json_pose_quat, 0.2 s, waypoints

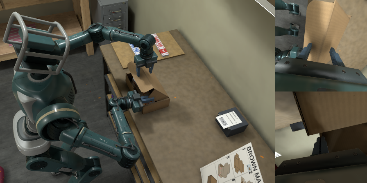R 529 -118 929, 99 -2 -14, 2 100 2, 2. L 534 2 1009, -1 0 -100, 100 2 -1, 61. Base. Camera 77 -887 2039, 28 58 -77, 92 -38 5
{"right": {"position": [0.529, -0.118, 0.929], "rotation": [0.654, 0.012, 0.756, 0.000], "gripper": 0.002}, "left": {"position": [0.534, 0.002, 1.009], "rotation": [0.003, -0.701, -0.713, 0.001], "gripper": 0.061}, "base": [0.000, 0.000, 0.000]}

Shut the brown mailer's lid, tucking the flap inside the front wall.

{"right": {"position": [0.531, -0.120, 0.929], "rotation": [0.640, 0.019, 0.768, -0.009], "gripper": 0.000}, "left": {"position": [0.548, 0.004, 0.986], "rotation": [0.004, -0.702, -0.713, -0.001], "gripper": 0.051}, "base": [0.000, 0.000, 0.001]}
